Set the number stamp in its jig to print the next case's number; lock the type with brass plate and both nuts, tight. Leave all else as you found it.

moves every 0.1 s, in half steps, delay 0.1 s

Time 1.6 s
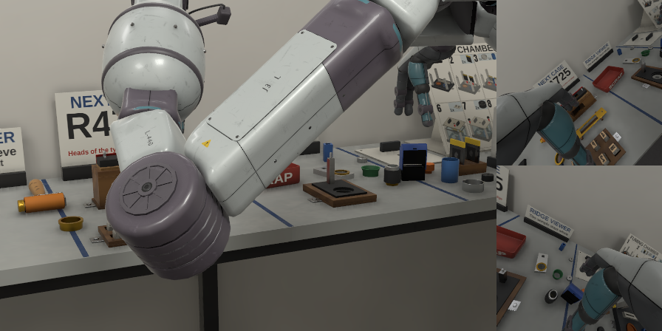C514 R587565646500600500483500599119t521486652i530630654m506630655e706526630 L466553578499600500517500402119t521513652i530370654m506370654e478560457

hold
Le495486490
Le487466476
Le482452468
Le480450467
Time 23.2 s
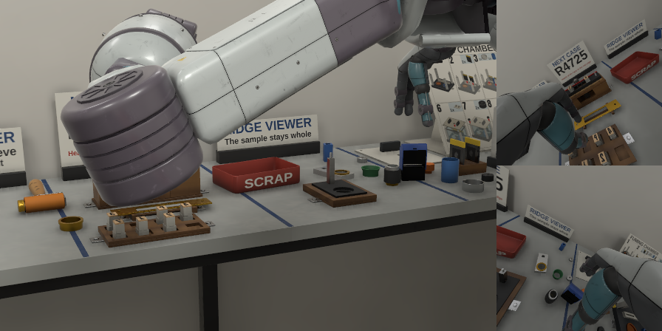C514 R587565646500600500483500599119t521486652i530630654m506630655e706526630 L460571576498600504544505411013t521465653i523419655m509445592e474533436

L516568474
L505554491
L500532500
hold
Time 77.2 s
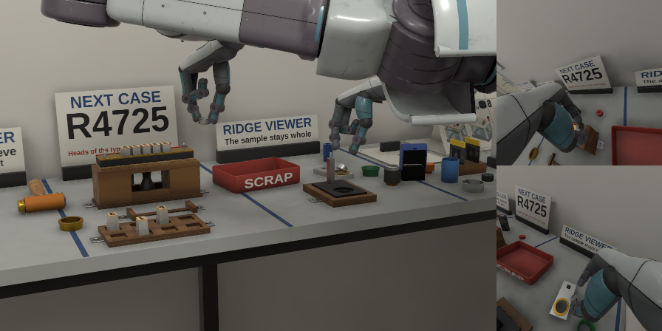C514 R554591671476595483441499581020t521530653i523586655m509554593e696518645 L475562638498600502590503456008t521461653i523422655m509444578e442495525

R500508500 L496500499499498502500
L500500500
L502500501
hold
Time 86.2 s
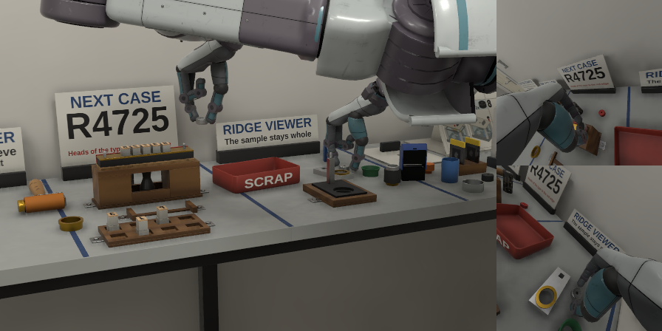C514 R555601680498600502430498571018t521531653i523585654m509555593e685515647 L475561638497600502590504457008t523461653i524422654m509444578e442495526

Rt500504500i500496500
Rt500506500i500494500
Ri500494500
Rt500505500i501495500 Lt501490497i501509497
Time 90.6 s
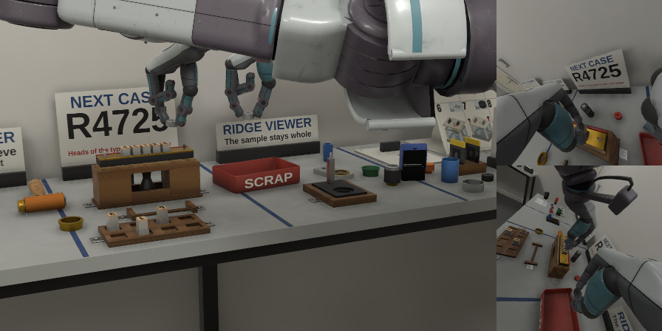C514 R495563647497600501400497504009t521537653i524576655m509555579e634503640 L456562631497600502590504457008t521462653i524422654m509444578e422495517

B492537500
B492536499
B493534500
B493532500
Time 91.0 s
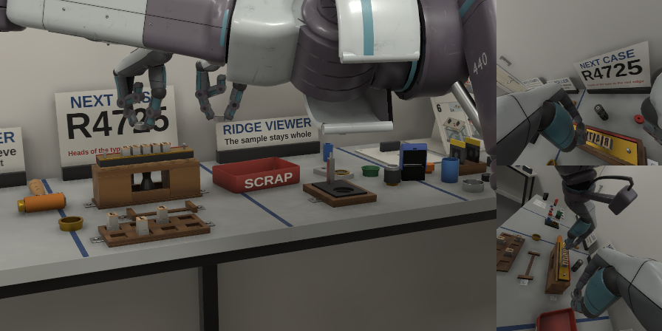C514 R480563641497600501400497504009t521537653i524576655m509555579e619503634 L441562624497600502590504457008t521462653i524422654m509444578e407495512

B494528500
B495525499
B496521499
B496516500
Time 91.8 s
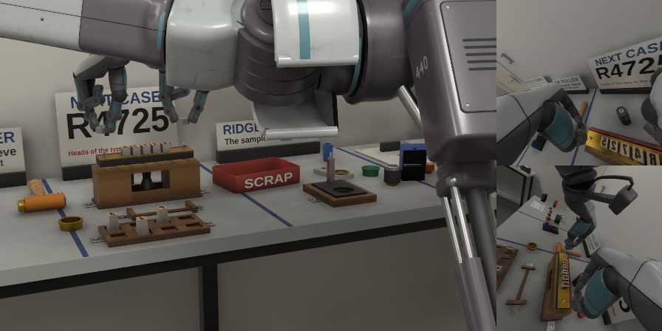C514 R465563635497600501400497504009t521537653i524576655m509555579e606503628 L426561618497600502590504456008t521462653i524422654m509444578e393495506

hold
hold
hold
R499516496500498500500 L499514496
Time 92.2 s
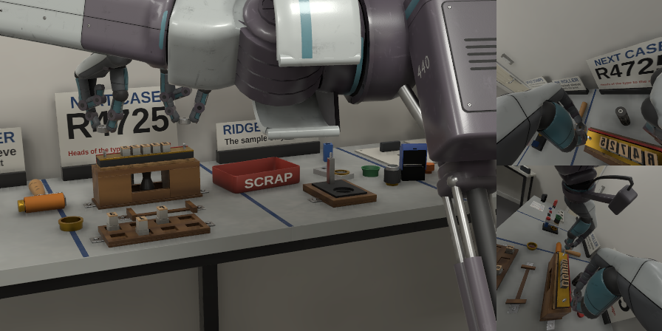C514 R465563635497600501400497504009t521537653i524576655m509555579e606503628 L426561619497600502590504456008t521462653i524422654m509444578e393495507

R500532494498496499500 L500528494t501489497
R501538492498496499500 L500534494501500498500
R498532493498496499500 L500530494
R499518496 L502516494
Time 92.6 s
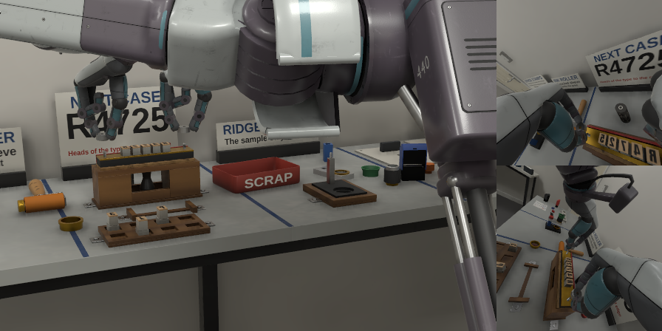C514 R465570634497600500400497502009t521537653i524576655m509555579e606508629 L426567618497600502590503457008t521461653i524422654m509444578e393497506

R499506497
R501500498 L500498500
hold
hold
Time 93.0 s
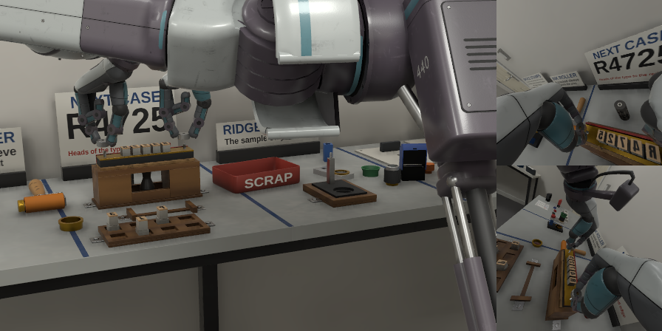C514 R465571633497600499400497501009t521537653i524576655m509555579e606509629 L426568617498600502590503456008t521461653i524422654m509444578e393498505

hold
R500498500
L502500501
R502498501
hold
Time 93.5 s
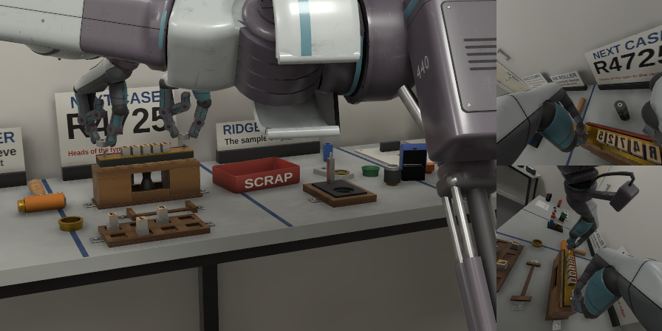C514 R465571633497600499400497501009t521537653i524576655m509555579e606509629 L426568617498600502590503457008t521461653i524422654m509444578e393497506

hold
hold
R500506500 L502506501
R500512500e500500500 L504512501
R500512500 L503512503
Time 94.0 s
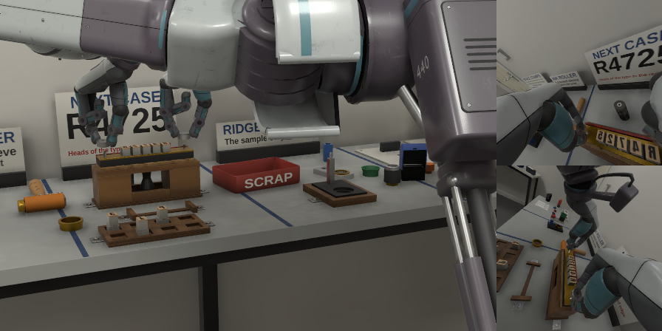C514 R465572633497600499400497501009t521537653i524576655m509555579e606509629 L427569617498600502590503457008t521461653i524422654m509444578e393498506

R497506501 L501510503
R497504501 L498506499
R497504501 L496506499
R498504499 L498506499
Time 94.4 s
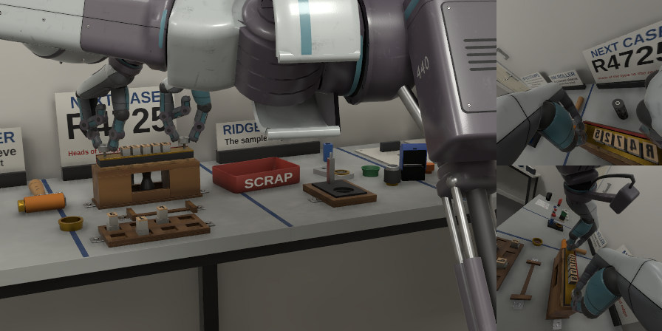C514 R465573634497600499400497501009t521537653i524576655m509555579e605509629 L427571618497600502590503456008t521461653i524422654m509444578e393498507

R500506500 L500508500
hold
hold
hold
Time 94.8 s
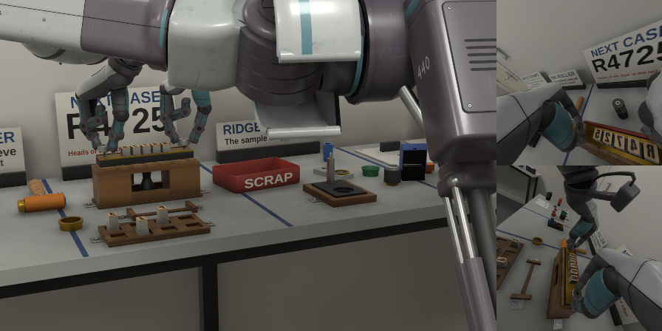C514 R465574634497600499400497501009t521537653i524576655m509555579e605510629 L427571618497600502590503456007t521461653i524421654m509444578e393498507

L498504499
hold
L498506499
L498508499
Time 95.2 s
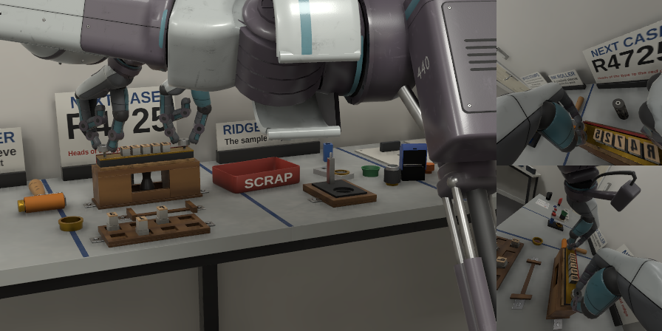C514 R465574633497600499400497501009t521537653i524576655m509555579e605510629 L426571618498600502590503456007t521461653i524421654m509444578e393498507

hold
L498508499
hold
hold
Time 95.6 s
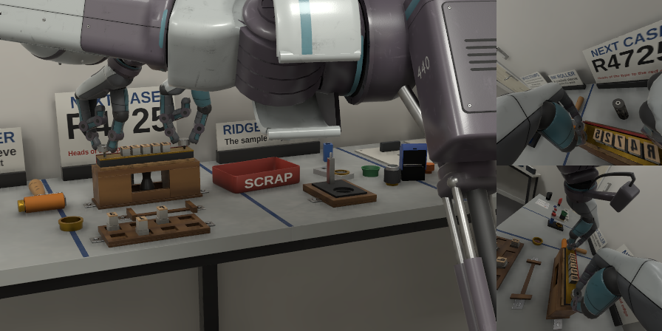C514 R465574633497600499400497501009t521537653i524576655m509555579e605510629 L426572618498600502590503456007t521461653i524422654m509444578e393498507

L501504498
Rt503513497 L503502499
hold
L503506499
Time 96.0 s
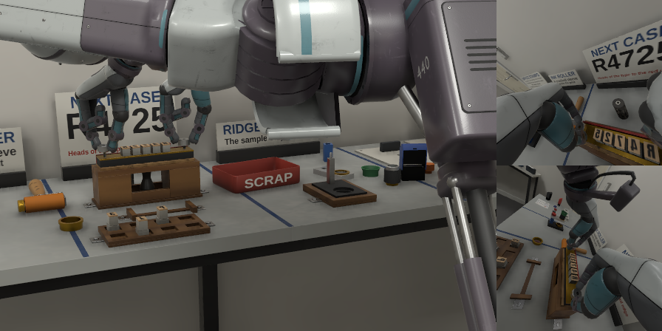C514 R465574634497600499400497501009t522537653i524576655m509555579e605510629 L427572618498600502590503456007t521461653i524421654m509444578e393498507

L500506500
L500504500
hold
hold
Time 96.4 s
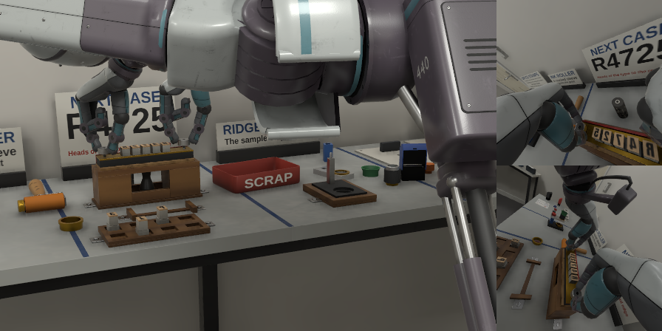C514 R465574634497600499400497501009t522537653i524576655m509555579e605510629 L427573618498600502590503456007t521461653i524421654m509444578e393498507

hold
R500504500
R500506500 L500500500
R500508500 L500504500
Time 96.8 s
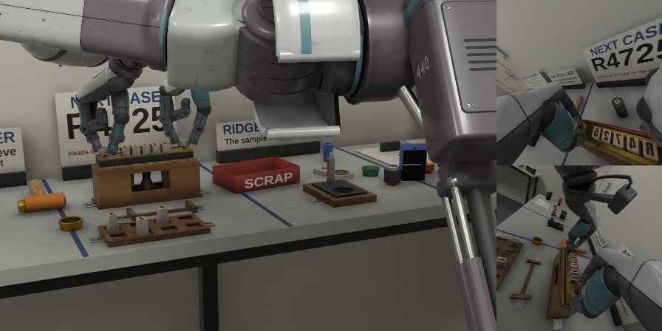C514 R465575634497600499400497501009t522537653i524576655m509555579e605510629 L427573618498600502590503456007t521461653i524421654m509444578e393498507

R500506500 L500506500t503490497i501509498
R500506500 L500504500
R500504500 L500502500
hold
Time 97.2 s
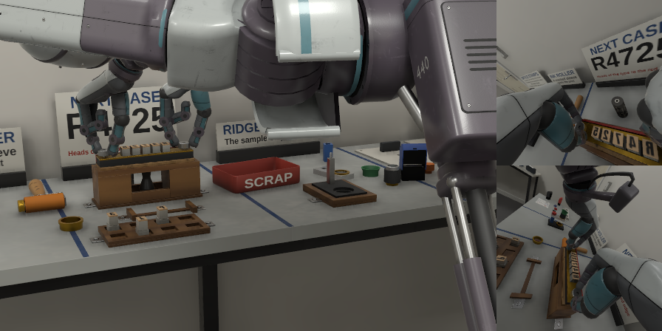C514 R465576634497600499400497501009t522537653i524576655m509555579e605511629 L427574618498600502590503456007t522461653i523421654m509444578e393498507

R500500500501504498500 L500502500500504500500
R500500500501524498500 L500500500500524500500
R501498498500546500500e504484499 L500500500500546500500
R501498496500558500500e504526501 L499500497500560500500
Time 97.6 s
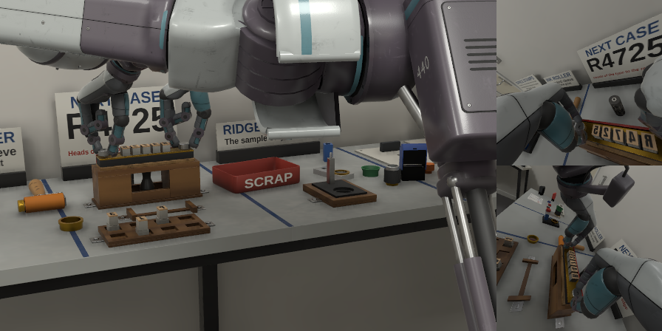C514 R465576634498600500401498513009t522537653i524576655m509555579e605509629 L427574618497600502584503446007t522460653i523421654m509444578e393499505

R501502498501568498500e491574501 L499500497503570499500
R502504501501578498500e474586497 L500502500503578499500t500490497
R500502500501582498500 L500500500501580498500
R501500498503578499500 L498500499501578498500
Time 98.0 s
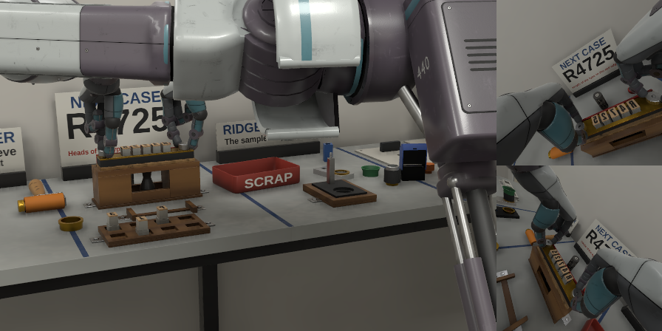C514 R465576634498600500426499567009t522537653i524576655m509555579e601522628 L427573617498600503538503408007t522460653i523421654m509444578e391512485

R501500498503574499500 L498500499503574499500
R501502498503570499500 L498500499503570499500
R501502498501568496500e427484484 L500500500501568498500
R501502498501568496500e426476482 L500500500501566498500
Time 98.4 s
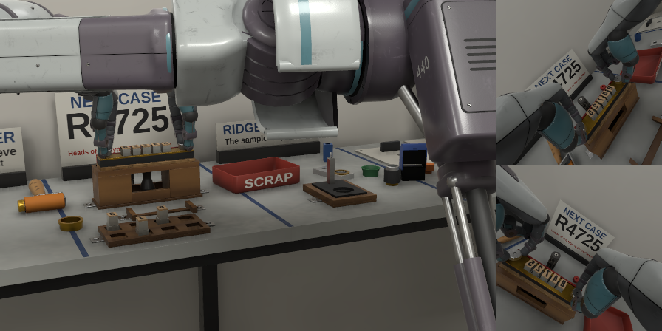C514 R466576633498600501470498595009t522537653i524576655m509555579e589521626 L427574617499600504486503401007t522460653i523421654m509444578e391517480

R500502500501568496500 L497500501501566498500
R501502498501568496500e424498475 L497500501500568500500
R501502496501564496500t501510498i501492498e428476474 L499500502500564500500t500493498i501508498
R499500496503544497500t500503499i500497499e442470479 L499498502501546496500t500498499i501503499
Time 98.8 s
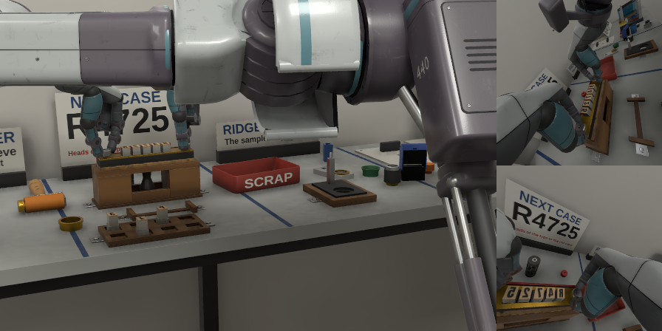C514 R466576633500600502519498598009t522537653i524576655m509555579e575518622 L426574617501600504441504419008t522461653i523421654m509444578e391512485

R498498495506518496500t500499500i500501500 L499496502504520495500t499500500i500499500
R499494497505474498500 L500492500503482497500t500500499
R500488500503434499500t501499500e566470524 L501486498501450498500t499500500i500499500
R506484506500414500500t500499500i500500499e593472531 L500484494500434500500t500501500i500498500
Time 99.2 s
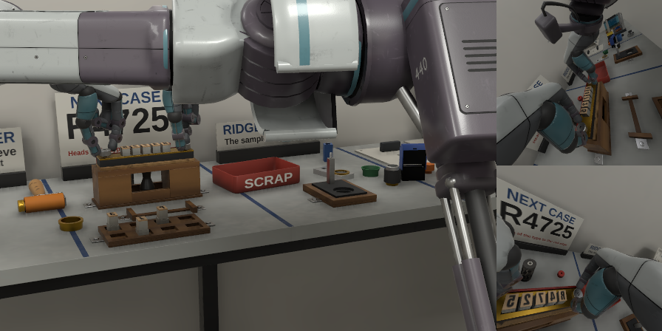C514 R465575633501600505512494599011t522535653i523578655m509555579e573515622 L426573618504600506444507418009t522462652i523420654m509444578e391513485

R508484513499410502500t500497500i499503500e606484532 L495486490500432500500t500502500m500501502
R504494518497410501500t500499500m500499506e605502527 L490494488500432500500t500501500i500499500m499501515
R493498525497410503500t500501500i500502500m500499505e591506520 L487500483500432500500t500497500i500504500m499501513
R488502528497412503500m500499506e574514514 L489504477501432503500t500501501i500501501m500500511
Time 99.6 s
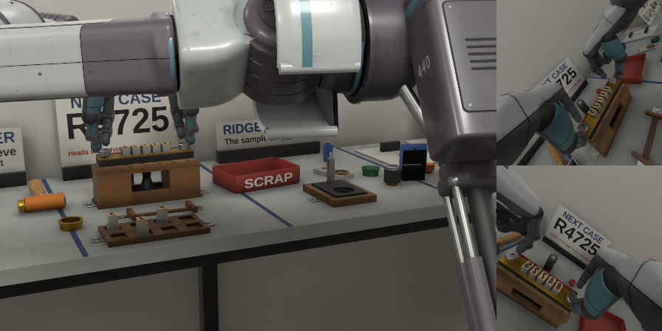C514 R465573637498600505442495581013t522534653i523580655m509554583e597511628 L424570615501600507496507400010t522463652i523419654m508446589e392521474

R493500521499438504500m500500503e548516509 L492502480501452503500t500499500i500502500m500499503
R498498510501472504500m500498505 L496500492501480503500t500503500i500499500m500500502e499498496
Rm500498505 Lt500502500
Rt499500500 L500502500
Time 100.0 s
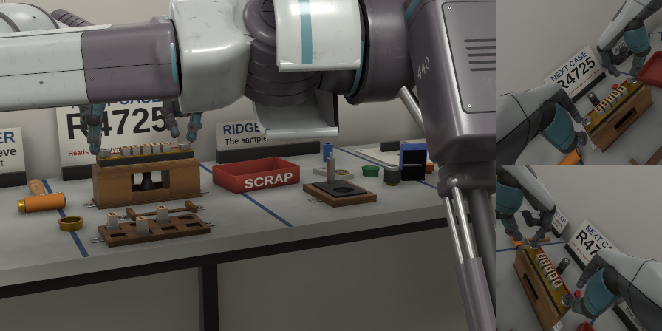C514 R464573639496600504422494562011t522535653i523580654m509552588e603513629 L423571613499600508518508402011t522464653i524420655m508446593e392522472

Rm499500503 L500500500500500500500
Rm499501502
R501498498497494501500t500498500i499502500
R500498489497474501500m500501501
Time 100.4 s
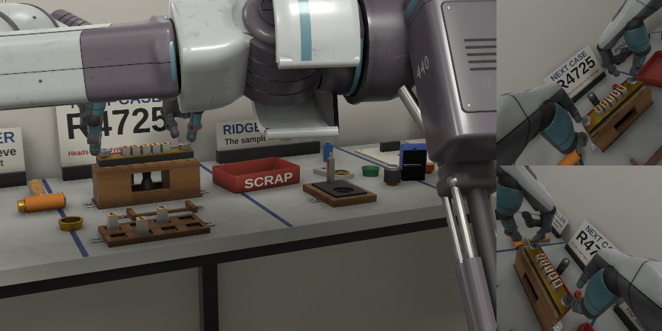C514 R464573639495600503421494561011t521535653i523581654m508553591e603513629 L423571613499600508518508402011t522465653i524420655m508446593e392522472

R500498481500454500500m500501501
R504498478500444500500m500502501e525506502
R506500479499442502500m500501501e523510502
R507506488499446502500e515522501
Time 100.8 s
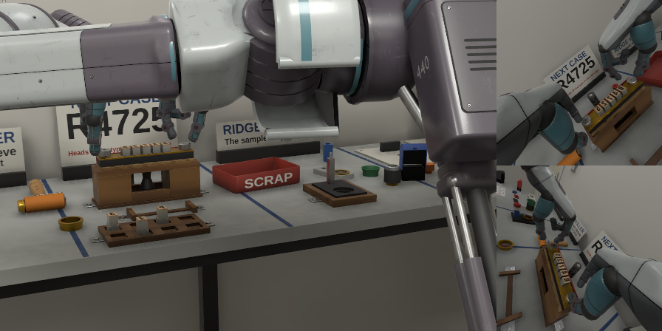C514 R465573634495600501404494527015t521534653i523582655m508554592e607515629 L423571613499600508518508402011t522465653i524420655m508446593e392522472

R505512493499454502500e506530500
R501518498498468499500e498528499
R500518500498480499500t500503500i500499500e496522499
Rt500505500i500496500
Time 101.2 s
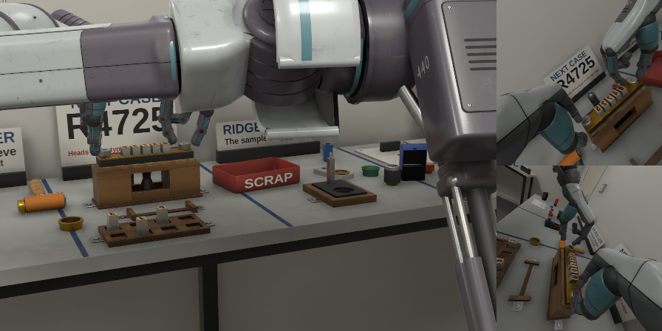C514 R465576633494600499400494502014t521534653i523582655m508554593e608520629 L423571613499600508518508402011t522465653i524420655m508446593e392522472

Rt500505500
Rt500500499i500496500
Rt500499500i500499500
Rt500505499i500497499
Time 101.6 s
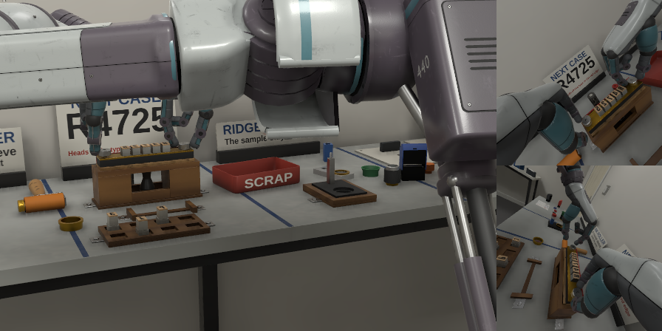C514 R465576633494600499400494501011t521536653i523579655m508554593e608521629 L423571613499600508518508402011t522465653i524420655m508446593e392522472

Rt501509499i501495499m500500496
Rt501507499i501496499
Ri501496499
Ri500495499m500500496
